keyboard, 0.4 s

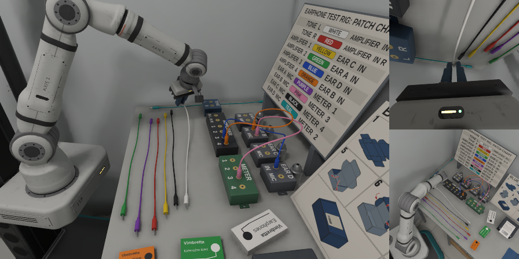R -65 419 879, -30 83 47, -84 1 -55, 10. Camera 1281, -1 53 85, 100 1 0

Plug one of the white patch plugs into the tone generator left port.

> d12 r25 w8 k10 q10 l8 x10
